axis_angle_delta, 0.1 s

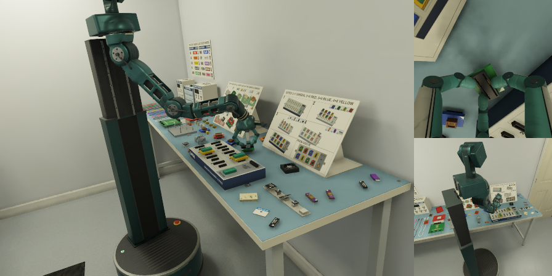R 469 367 27, 0 0 -100, -14 -99 0, 30, tips 0 -23 136, 22 13 136, -20 11 136. Base. Camera 1358 -489 509, -77 55 -32, 60 79 -11

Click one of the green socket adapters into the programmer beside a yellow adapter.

position: 0.2 -0.1 4.3; rotation: -0.60 -0.39 0.70 0.7; gripper: 1.5; thumb: 0.0 0.2 -0.1; index: -0.3 -0.2 -0.2; middle: 0.3 -0.1 -0.1
base: 0.0 0.0 0.0
